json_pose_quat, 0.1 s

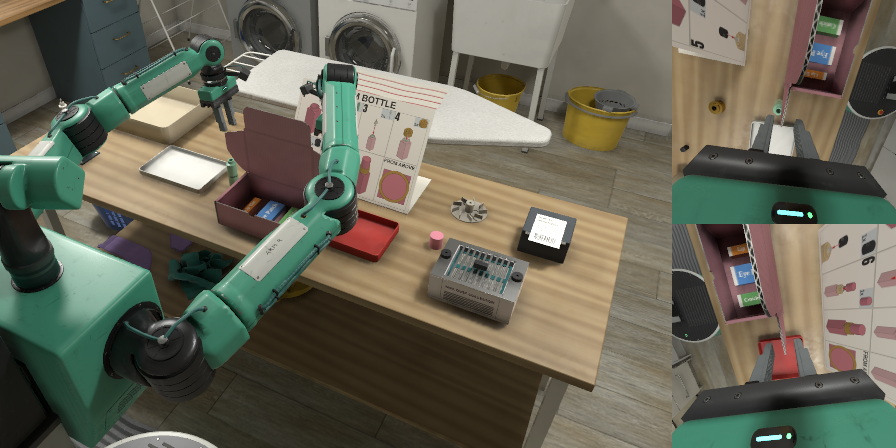R 786 -158 231, 0 14 -99, 100 1 0, 30. L 784 158 231, 0 -15 -99, -100 0 0, 30. Base. Camera -312 -745 1045, 68 35 -65, 46 -89 -1
{"right": {"position": [0.786, -0.158, 0.231], "rotation": [0.049, -0.702, -0.709, -0.050], "gripper": 0.030}, "left": {"position": [0.784, 0.158, 0.231], "rotation": [0.052, 0.703, -0.707, 0.051], "gripper": 0.030}, "base": [0.000, 0.000, 0.000]}

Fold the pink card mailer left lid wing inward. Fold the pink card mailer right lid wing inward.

{"right": {"position": [0.785, -0.159, 0.206], "rotation": [0.050, -0.702, -0.709, -0.050]}, "left": {"position": [0.784, 0.154, 0.205], "rotation": [0.053, 0.706, -0.705, 0.051]}}
